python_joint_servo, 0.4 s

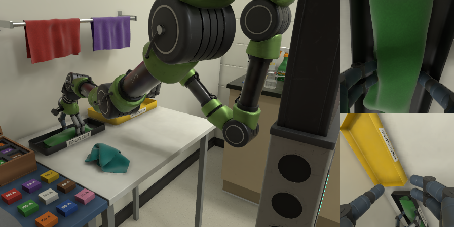R joints 5 0 130 -10 -57 -160, 588 -273 171, 57 0 -82, -77 34 -54, 39, tips 0 -29 146, 12 28 146, -12 28 147. L joints -20 48 42 -17 -54 -153, 763 5 23, -1 0 -100, 100 3 -1, 59, tips 0 39 145, 12 -38 147, -12 -37 146. Torso joints 610. Base. Camera -184 681 549, 52 -77 -37, -83 -56 2
right.servo_j([0.083, -0.005, 2.272, -0.175, -0.986, -2.797])
right.gripper.move(0.039)
right.move_thumb(0.000, -0.029, 0.146)
right.move_index(0.012, 0.028, 0.146)
right.move_middle(-0.012, 0.028, 0.147)
left.servo_j([-0.342, 0.846, 0.739, -0.290, -0.949, -2.674])
left.gripper.move(0.059)
left.move_thumb(0.000, 0.039, 0.145)
left.move_index(0.012, -0.038, 0.147)
left.move_middle(-0.012, -0.037, 0.146)
torso.move(0.610)
base.move(0.000, 0.000, 0.000)

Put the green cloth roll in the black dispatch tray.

right.move_thumb(0.000, -0.028, 0.146)
right.move_middle(-0.012, 0.027, 0.147)
left.servo_j([-0.342, 0.835, 0.808, -0.281, -1.003, -2.692])
left.gripper.move(0.066)
left.move_thumb(0.000, 0.042, 0.145)
left.move_index(0.012, -0.043, 0.147)
left.move_middle(-0.012, -0.041, 0.146)
